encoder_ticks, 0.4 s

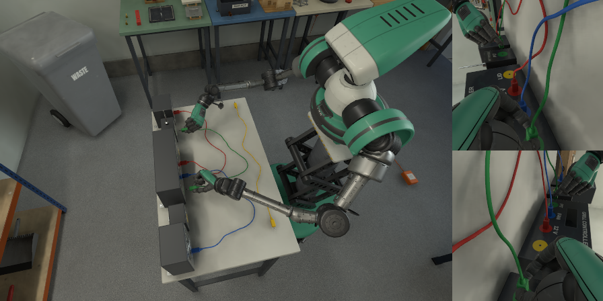R joints 33 32 -18 86 71 -50 -104, 650 -212 868, 80 -2 -60, 2 100 -1, 2, tips 15 35 124, 16 60 125, 6 45 62, -10 42 56, -22 41 51. L joints 49 38 -50 87 65 -33 -80, 653 109 871, 81 1 -59, -1 100 1, 3, tips 15 -35 124, 16 -61 125, 6 -44 65, -10 -42 58, -22 -41 53. Torso joints 249. Base. Camera 620 569 1801, -12 -55 -83, -98 21 0
2423,2414,1841,3022,2851,1480,864,2,15,35,124,16,60,125,6,45,62,-10,42,56,-22,41,51,2606,2477,1477,3042,2789,1677,1140,3,15,-35,124,16,-61,125,6,-44,65,-10,-42,58,-22,-41,53,249,0,0,2048

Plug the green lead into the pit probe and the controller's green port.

2438,2407,1839,2997,2866,1473,838,0,17,49,119,18,46,120,6,45,62,-10,42,56,-22,41,51,2610,2471,1473,3025,2811,1682,1113,0,16,-42,123,17,-54,124,6,-44,66,-10,-43,58,-21,-41,53,249,0,0,2048
